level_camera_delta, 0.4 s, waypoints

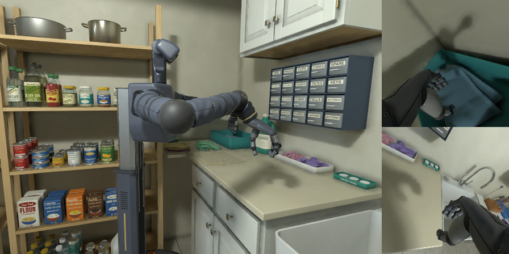R 274 203 801, 0 100 0, 99 0 -12, 40, tips 15 19 124, 21 74 125, 4 75 125, -13 75 122, -28 77 109. L 357 270 1747, 0 100 0, -9 0 -100, 50, tips 15 -14 124, 21 -79 126, 4 -80 125, -12 -80 122, -28 -83 109. Base. Camera 1286, 0 13 99, 100 -1 0

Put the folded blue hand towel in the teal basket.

R500500500t500500500l500500500 L510539466500486500501t500500500i500500500m500500500r500500500l500500500 B500500500
